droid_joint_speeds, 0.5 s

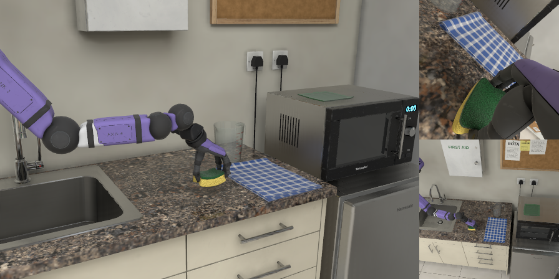R joints 14 32 69 -26 -63 8, 652 -77 970, 0 0 -100, 100 9 0, 69, tips 15 5 122, 21 89 122, 4 90 123, -12 89 119, -28 87 105. Torso joints 406. Base. Camera 36 -1165 1451, 47 84 -28, 87 -49 1

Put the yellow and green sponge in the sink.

[0.02, -0.04, 0.14, -0.12, -0.07, 0.12, 0.41, 0.000, -0.013, 0.001, 0.000, 0.005, 0.001, 0.000, 0.000, 0.000, 0.000, -0.004, 0.000, 0.000, -0.005, 0.001, 0.000, 0.000, 0.000, 0.000]
